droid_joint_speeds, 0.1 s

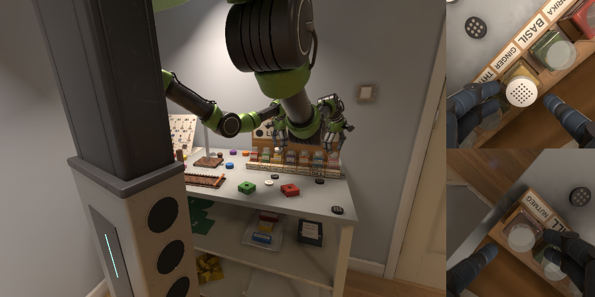R joints -3 46 57 -20 -68 -149, 787 -214 133, 0 0 -100, -90 44 0, 51, tips 0 -35 146, 12 33 147, -12 34 147. L joints -22 46 59 -39 -93 -108, 714 39 136, 0 -1 -100, 56 83 0, 49, tips 0 35 147, 12 -31 146, -12 -31 146. Torso joints 629. Base. Camera -277 -403 478, 73 61 -31, 63 -78 -6

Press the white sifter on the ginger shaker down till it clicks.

[0.00, 0.00, 0.00, 0.00, 0.00, 0.00, 0.59, 0.000, 0.000, 0.000, 0.000, 0.000, 0.000, 0.000, 0.000, 0.000, 0.00, -0.03, -0.09, 0.00, 0.10, 0.08, 0.64, 0.000, -0.038, -0.008, 0.000, 0.018, -0.002, 0.000, 0.016, 0.000, 0.001, 0.000, 0.000, 0.00]
